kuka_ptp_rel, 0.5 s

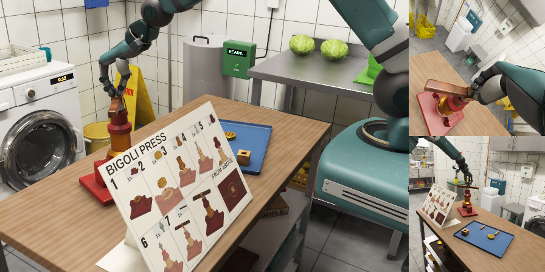R joints -18 33 89 20 0, 671 219 279, 1 1 -100, 95 31 1, 3, tips 17 40 122, 21 59 125, 4 58 124. Torso joints 725. Base. Camera -86 809 617, 56 -70 -44, -78 -63 3

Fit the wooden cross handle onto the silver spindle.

PTP_REL {A1 0.41, A2 -2.41, A3 -2.50, A4 2.83, A5 0.21}
GRIP(54.8)
SET_thumb({thumb_x -1.5, thumb_y -30.0, thumb_z 2.5})
SET_index({index_x 0.0, index_y 27.2, index_z 1.7})
SET_middle({middle_x 0.0, middle_y 23.7, middle_z 0.9})
